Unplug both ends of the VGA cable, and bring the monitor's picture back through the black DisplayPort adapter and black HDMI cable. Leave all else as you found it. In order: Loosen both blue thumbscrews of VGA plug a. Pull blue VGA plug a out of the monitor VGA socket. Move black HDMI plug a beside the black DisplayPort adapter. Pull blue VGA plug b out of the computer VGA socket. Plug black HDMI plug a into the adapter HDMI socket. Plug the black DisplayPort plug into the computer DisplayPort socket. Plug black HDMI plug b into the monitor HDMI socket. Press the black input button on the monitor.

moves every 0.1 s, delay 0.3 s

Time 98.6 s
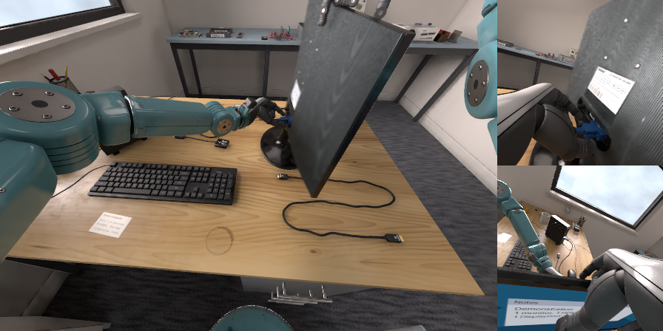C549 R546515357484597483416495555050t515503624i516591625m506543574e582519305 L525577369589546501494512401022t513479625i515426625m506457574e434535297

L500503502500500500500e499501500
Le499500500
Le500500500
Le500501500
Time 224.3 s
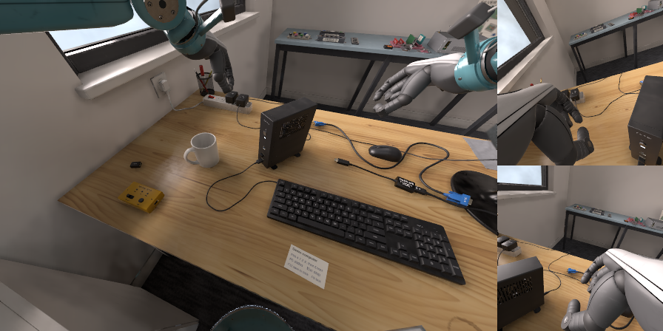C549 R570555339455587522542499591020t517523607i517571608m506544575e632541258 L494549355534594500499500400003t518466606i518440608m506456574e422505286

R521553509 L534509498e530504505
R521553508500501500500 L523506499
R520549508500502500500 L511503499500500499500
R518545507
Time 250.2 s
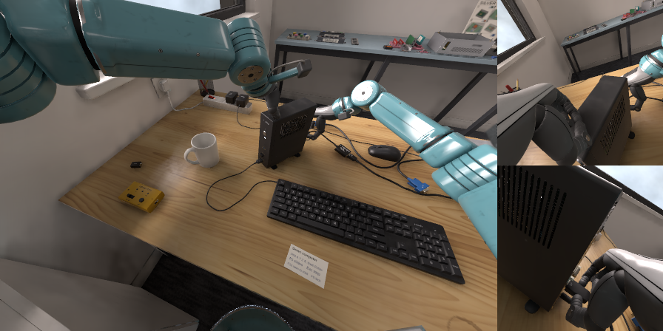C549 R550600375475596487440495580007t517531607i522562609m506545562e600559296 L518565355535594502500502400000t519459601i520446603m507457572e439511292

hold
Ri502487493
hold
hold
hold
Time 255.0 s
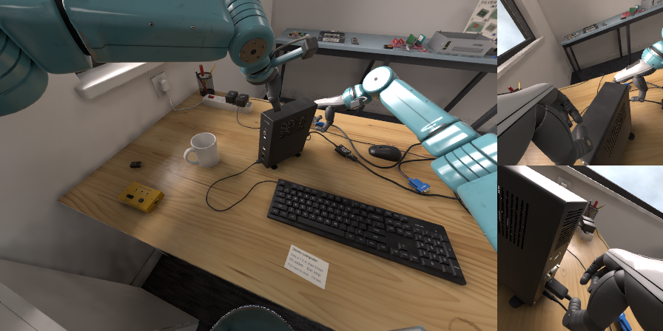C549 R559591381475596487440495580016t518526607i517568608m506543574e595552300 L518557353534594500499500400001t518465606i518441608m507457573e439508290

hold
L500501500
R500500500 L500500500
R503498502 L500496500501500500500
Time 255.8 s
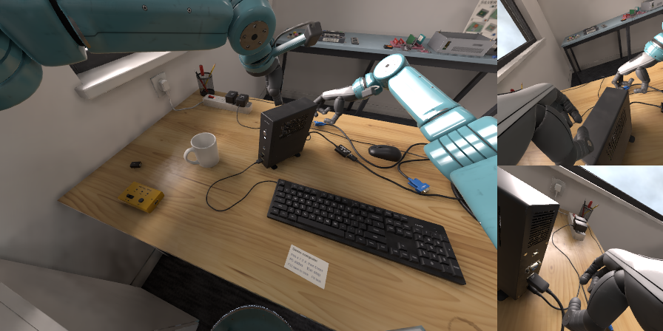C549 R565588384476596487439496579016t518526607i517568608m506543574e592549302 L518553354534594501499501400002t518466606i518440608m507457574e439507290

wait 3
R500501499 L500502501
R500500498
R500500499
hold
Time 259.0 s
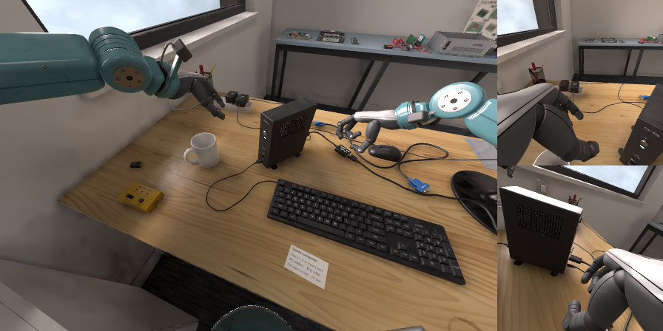C549 R572585342460591487469500595020t517523607i517571608m506543574e632544257 L475562353565576505511498401023t515480624i515427625m507457574e391522276

R503498472499507502500 Lt500496500i500504500
R501499485499504502500 Lt500501501i500498501
R501500495
R500501499500500500500 Lt500501500i500499500
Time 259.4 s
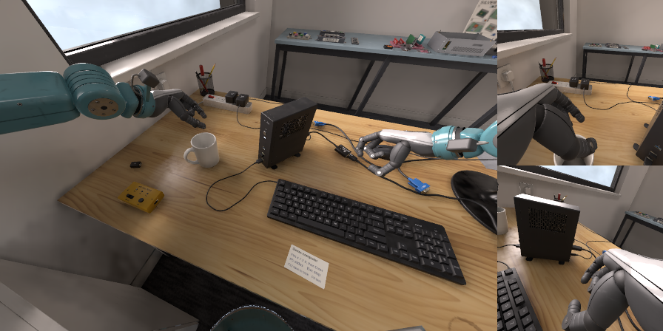C549 R575583323454589494487499599020t517523607i517571608m506543574e635530238 L466568352568573509512500401020t515478624i515429625m506457574e385526271

R500500500
hold
hold
hold
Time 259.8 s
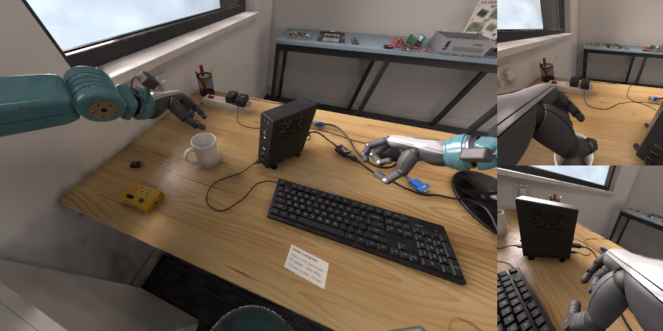C549 R575583320453588495489499599020t517523607i517571608m506543574e635528236 L466568352568573509513500401020t515478625i516429626m506457574e385526271

R501500501 L500499500
hold
hold
hold
B499500499
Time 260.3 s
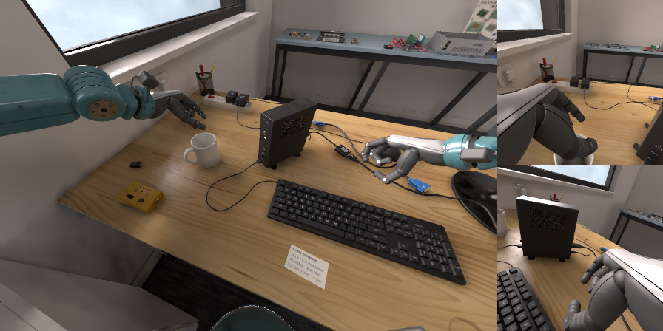C549 R575583321453588495489499599020t517523607i517571608m506543574e635528236 L466568352568573509513500401020t515478624i516429626m506457574e385526271

B492497497
L500500500 B481493493
B469490489
B459487485
B450484481
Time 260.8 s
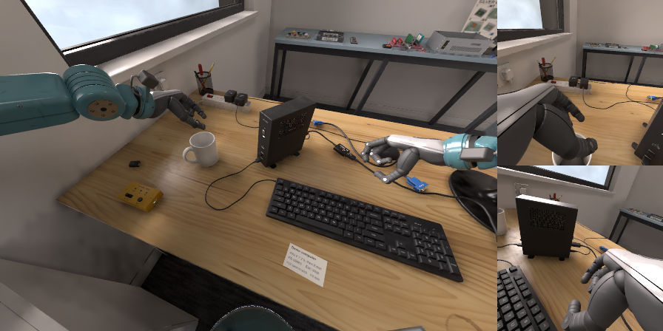C549 R576583321453588495489500599020t517523607i517571608m506543574e635528235 L466568352568573508512500401020t515478624i516429626m506457574e386526271

B445482479
B441481478
B440481478
B442481478
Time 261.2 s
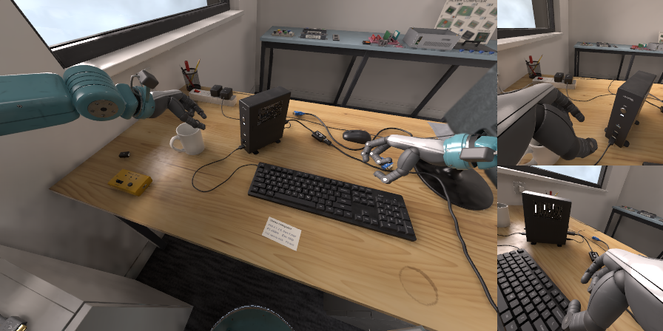C549 R575583321453588495489499599020t517523607i517571608m506543574e635528236 L466568352568573509512500401020t515478624i516429626m506457574e385526271

B447483479
B453485482
B461487485
B471490489
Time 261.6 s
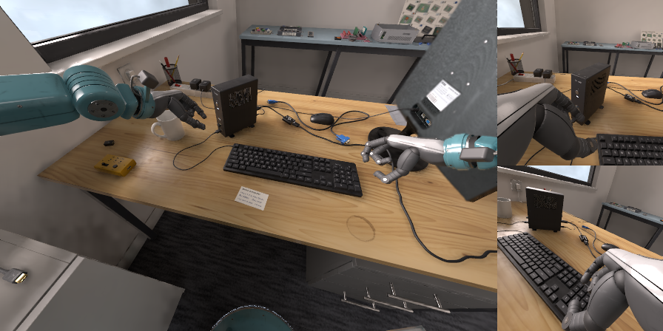C549 R575583321453588495489499599020t517523607i517571608m506543574e635528236 L466568352568573509513500401020t515478624i516429626m506457574e385526272

B483494493
B493497497
B497493494
B493481485
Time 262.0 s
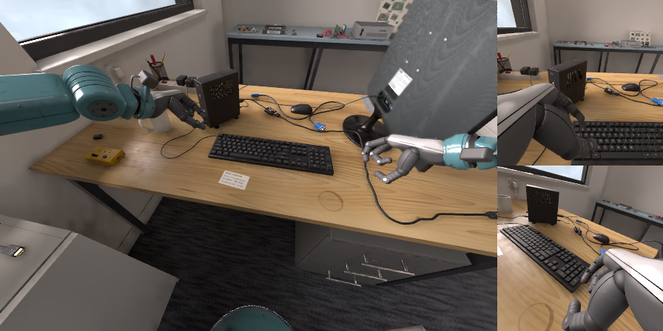C549 R575583321453588495489499599020t517523607i517571608m506543574e635528237 L466568352568573509513500401020t515478624i516429626m506457574e385526272

B486468474
R503500499 B481458465
B477451458
B475446455
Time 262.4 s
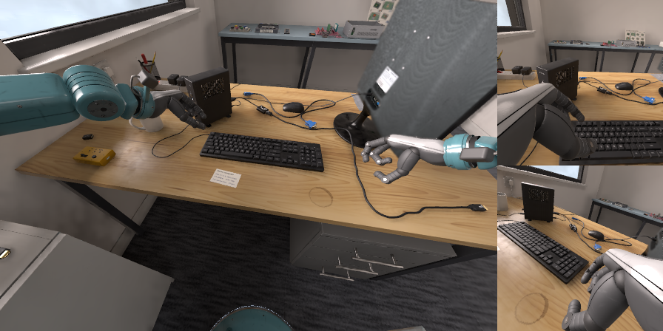C549 R576583321453588495489500599020t517523607i517571608m506543574e635528236 L466568352568573508512500401020t515478624i516429626m506457574e386526271

B474445454
B475447455
B477452459
B481459466
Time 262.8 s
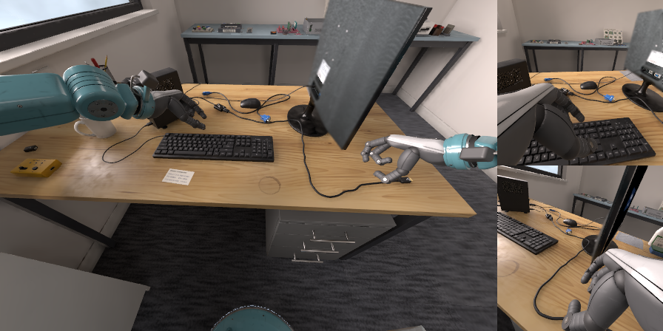C549 R575583321453588495489499599020t517523607i517571608m506543574e635528236 L466568352568573508512500401020t515478624i516429626m506457574e385526271

B486469474
B492481484
hold
hold
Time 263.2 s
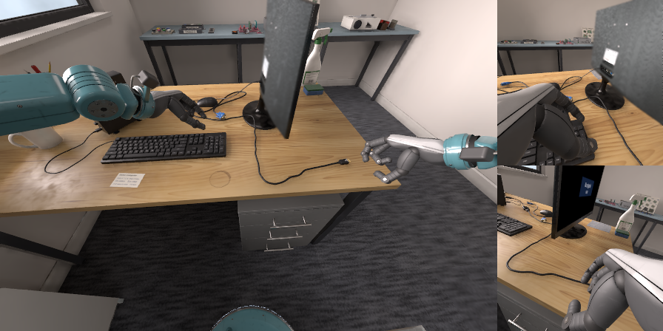C549 R575583321453588495489499599020t517523607i517571608m506543574e634528236 L465568352568573509513500401020t515478624i516429626m506457574e385526272

hold
hold
hold
hold
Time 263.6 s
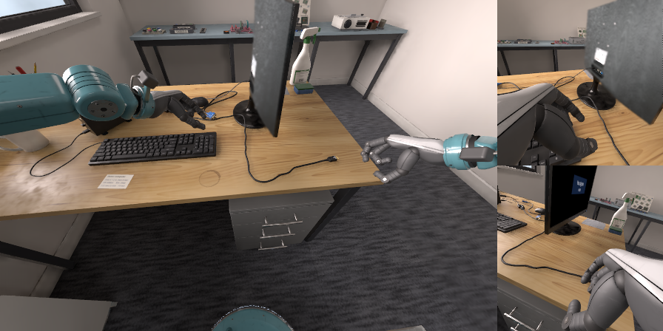C549 R576582321453588495489499599020t517523607i517571608m506543574e635528236 L466568352568573509513500401020t515478624i516429626m506457574e386526271

R500501502 L501501500
R502505509500499500500 L509503497
R504510518 L519506494
R506516530500498500500 L531510491
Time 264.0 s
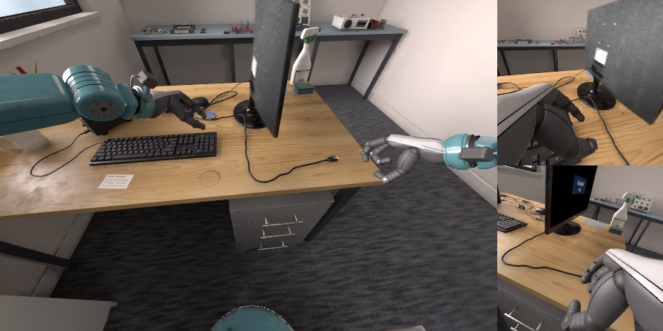C549 R575583321453588495489499599020t517523607i517571608m506543574e635529236 L466568352568573509513500401020t515478624i516429626m506457574e386526271

R508521539500497500500 L540513488500499500500
R510525545500496500500 L546515486
R511526547500496500500 L548515484e526511522
R510525545500497500500 L549515484e531511523
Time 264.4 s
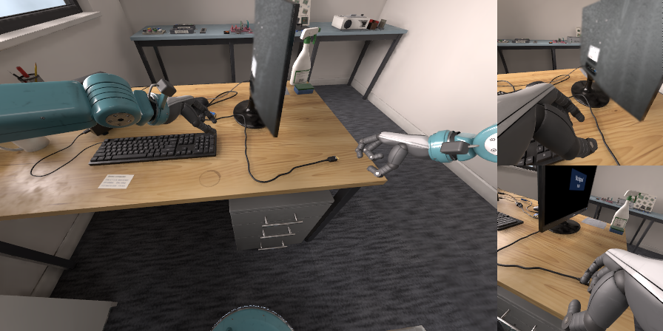C549 R578589333453588493486500599020t517523607i517571608m506543574e635537247 L478572349568573509513500401020t515478624i516429626m506457574e390529277

R509523541501497499500 L549516484500499500500e532514522
R506517531501498499500 L546515485e534515520
R504511521 L541513487e532513517
R503505511 L531509490e526510512
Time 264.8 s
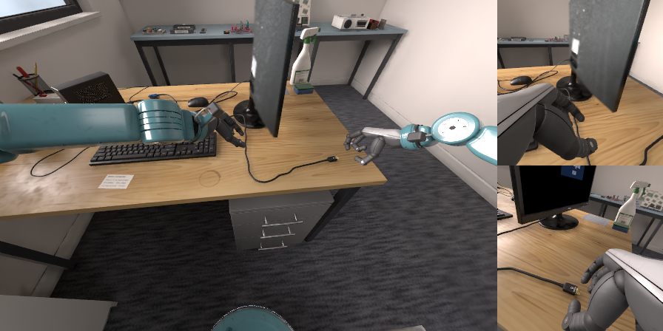C549 R582600351453588490480500598020t517523607i517571608m506543574e629552264 L499578342568573509514500401020t515478624i516429626m506457574e402534286

R501502504 L521507493e517507507
R500499500500500500500 L511503496
hold
hold
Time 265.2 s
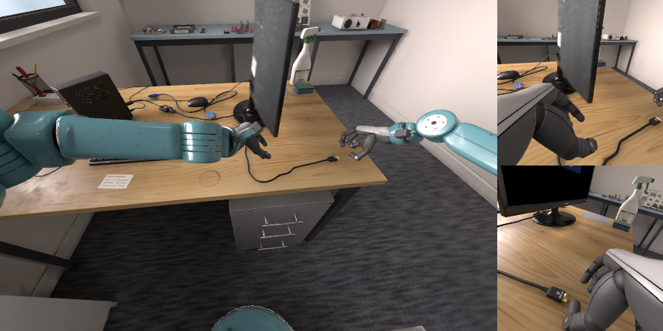C549 R583603357454588490479500598020t517523607i517571608m506543574e626555268 L512583338568573510514500401020t515478624i516429626m506457574e413538291

hold
hold
hold
hold
L499500500
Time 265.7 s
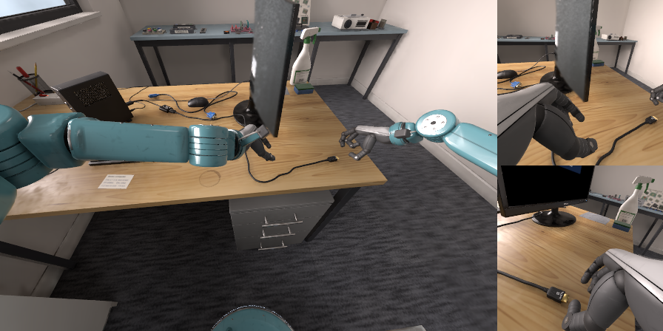C549 R583603357454588490479500598020t517523607i517571608m506543574e626555268 L513583338568573510514500401020t515478624i516429626m506457574e414539292

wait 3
R494505499500498500500
R488510498500497499500
R484514497500496499500
R484515496500497500500
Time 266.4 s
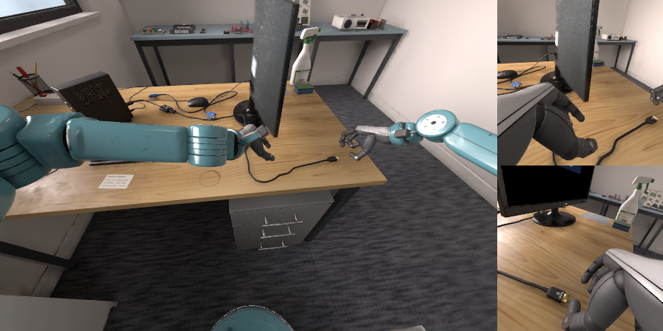C549 R583603357454588490479500598020t517523607i517571608m506543574e625556269 L513583338568573510514500401020t515478624i516429626m506457574e414539292

R488514497500498500500
R492511498
R494509499
R495509499
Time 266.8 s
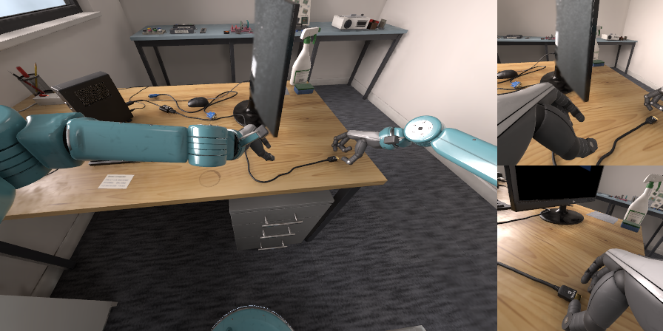C549 R576609356455588488474500597020t517523607i517571608m506543574e624558270 L513583338568573510514500401020t515478624i516429626m506457574e414539292

R497506499
hold
L500500501
hold
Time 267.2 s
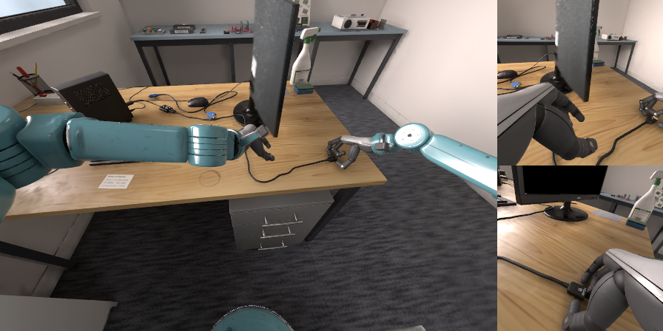C549 R574612355455589488474500596020t517523607i517571608m506543574e624560270 L513583338568573510514500401020t515478624i516429626m506457574e414539292

Rt500503500i500497500
Rt501505500i501495500
Ri501495500
Ri500495500
Ri501495500
Rt499502500i500495500
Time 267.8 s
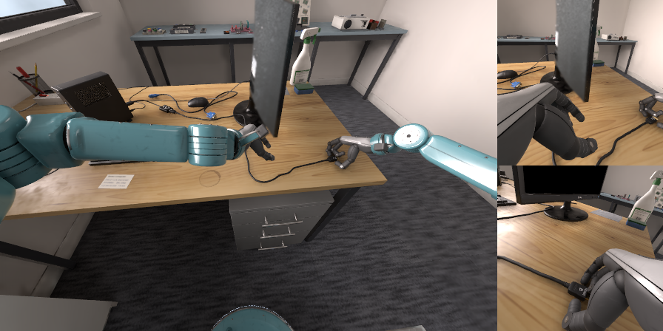C549 R574612355455589488474500596015t517525606i517568608m506543574e624560270 L513583338568573510514500401020t515478624i516429626m506457574e414539292

Rt500503500i501495500
Rt499504500i500495500
Rt499499500i500499500
Rt500507497i501493496m500500498
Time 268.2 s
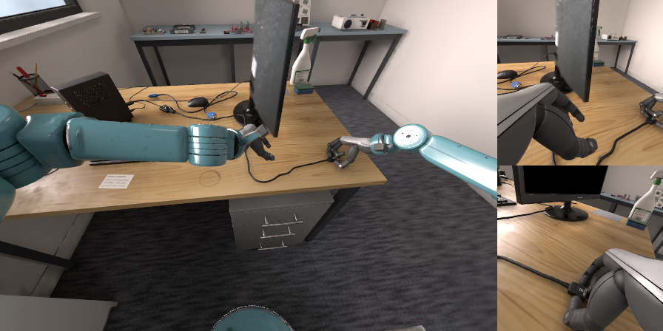C549 R574612355455589488474500596010t518528606i518562608m506543574e624560270 L513583338568573510514500401020t515478624i516429626m506457574e414539292

Rt501515493i503486492m500500497
Rt502520490i504482488m500500497
Rm500500497
Rt501521489i503480487m500500497
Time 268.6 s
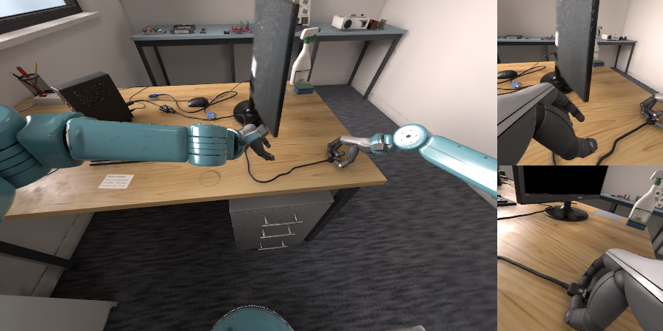C549 R574612355455589488474500596008t518529606i518561607m506543573e624560270 L513583338568573510514500401020t515478624i516429626m506457574e414539292

Rm500500497
Rm500500497
hold
R500500500m500500497 L501501500
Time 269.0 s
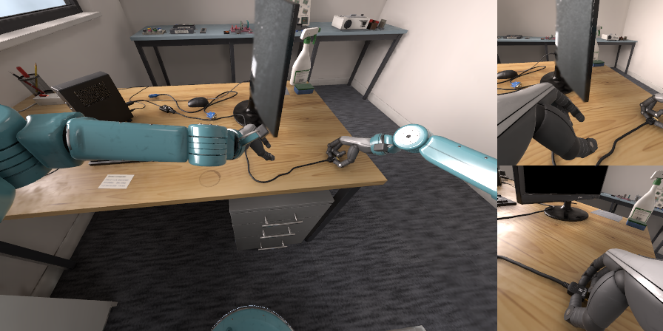C549 R574612355455589488474500596007t519531607i519561608m506544569e624560270 L513583338568573510514500401020t515478624i516429626m506457574e414539292

R500493500 L508504501
R498485499 L516507502
R491482497501501500500t501517491i502482489m500501498 L523510503
R482483493501502500500t501512493i502486492m500501497 L527513504500499500500e528508507
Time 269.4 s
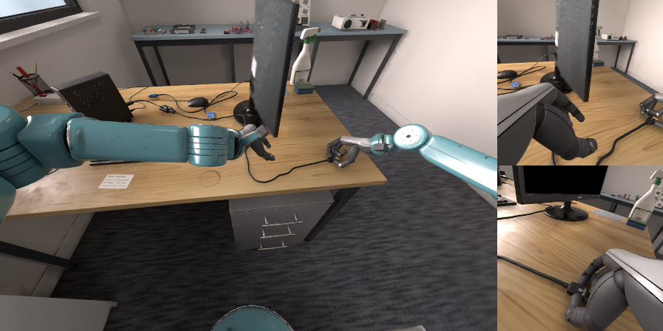C549 R574611355455589487474500596007t518531607i519561608m506544565e624559270 L514584338568573510514500401020t515478624i516429626m506457574e415539292

R472485489500504501500t501509495i501489494 L524512504
R466486486500505501500t501510495i500488493m500501499 L517508502
R462490485500504501500t501512494i500486492 L509504501
R461493485500503501500t501514493i501484491e498498505
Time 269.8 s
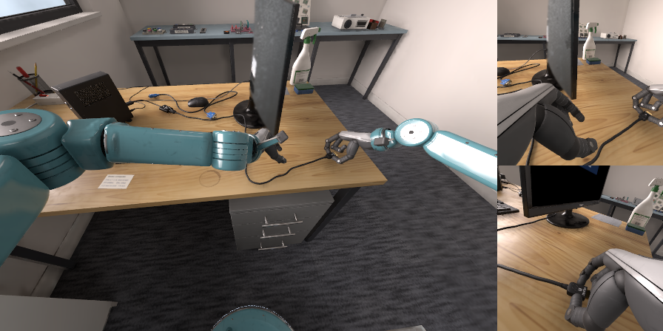C549 R567604352455589490477499597007t518531606i521561609m506545562e625556269 L525589339568573510515500401020t515478624i516429626m506457574e425543295

R462497485t502516491i502482489
R464499486t502518489i504480487
R472501489t501518490i504481488
R480501492t501516491i503483489
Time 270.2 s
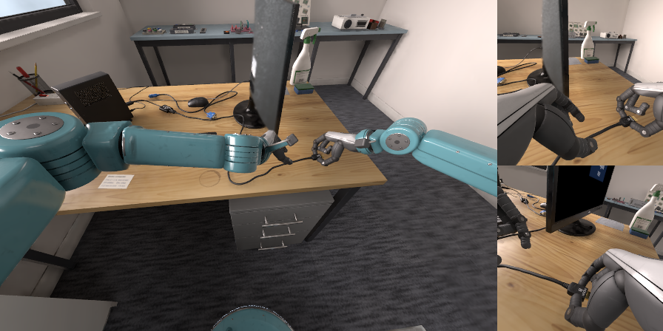C549 R551601346454588492481499598008t518531607i518561609m506545562e625556270 L527590340568573510515500401020t515478624i516429626m506457574e428544295

R490501496t500511494i502486492m500500499
Rt500509495i502489494
R500500500m501500500
Rm500500501
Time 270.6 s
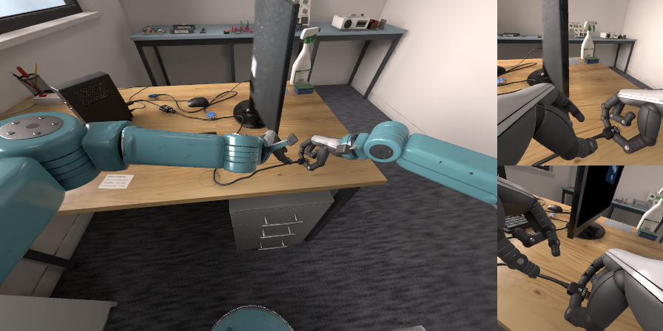C549 R542601342454588492481499598008t519531607i518561609m506545562e623558273 L527589340568573510515500401020t515478624i516429626m506457574e428544295

hold
hold
R500500500
R499500500
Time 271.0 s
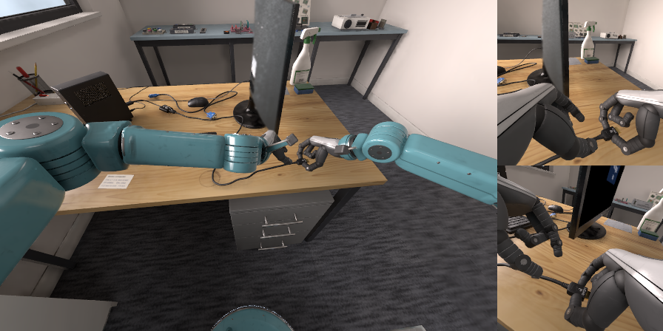C549 R541601342453588492481499598008t519531607i519561609m506545562e623558273 L527589340568573510515500401020t515478624i516429626m506457574e428544295

hold
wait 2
L507505501
L513511502499499499500
L516514503498498498500
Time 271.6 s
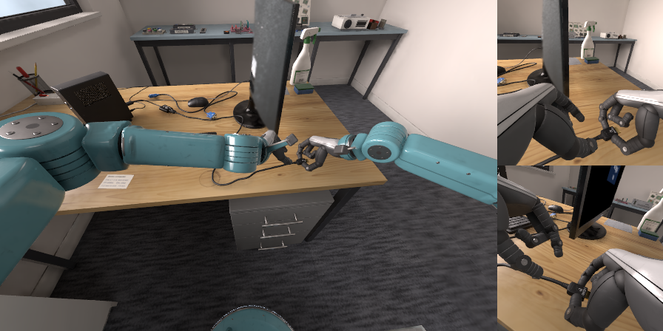C549 R541601342453588492481499598008t519531607i519561609m506545562e622558273 L527589340568573510515500401020t515478624i516429626m506457574e428544295

L516513503498498498500
L514510502
L510508501e511503500
L508507501
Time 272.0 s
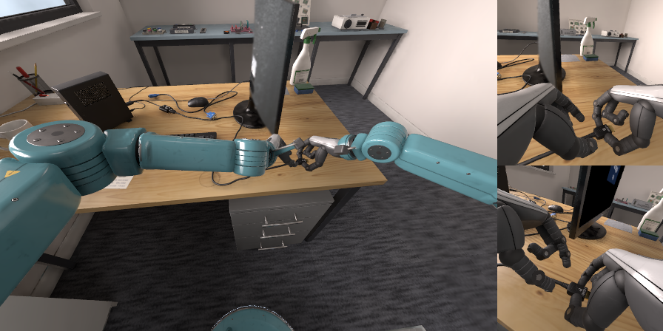C549 R541601342453588492481499598008t519531607i519561609m506545562e622558273 L533594341569572510517497401020t515478624i516429626m506457574e434549296

L507506501
hold
L501502500
hold
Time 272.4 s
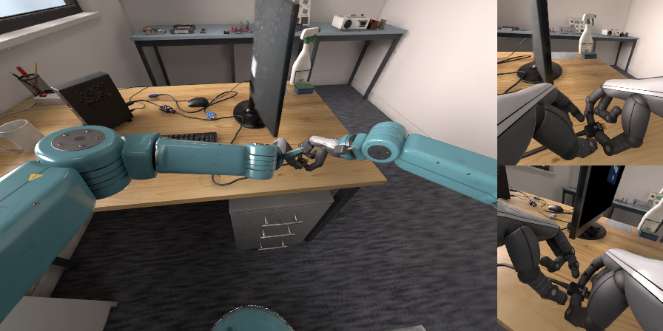C549 R541601342453588492481499598008t519531607i519561609m506545562e622558273 L537598341569572510517497402020t515478624i516429626m506457574e438550296

L500500500i499500500
Lt500497500i499503500
Lt500495500i500505500
Lt500495500i500506500
Lt500495500i500506500
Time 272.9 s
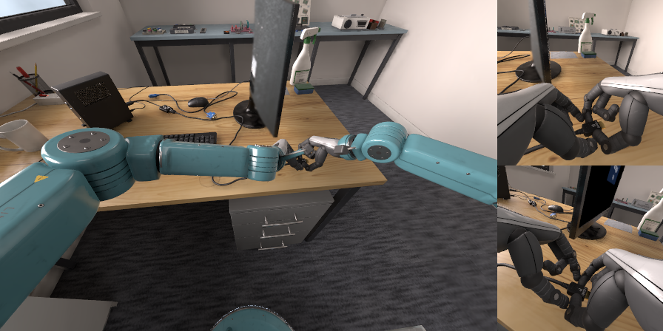C549 R541601342453588492481499598008t519531607i519561609m506545562e622558273 L537598341569572510517497402019t515477624i515429626m506457574e439551296

Lt500496500i500506500
Lt500496500i500507500
Lt500496500i501507500
Lt500500499i501508500
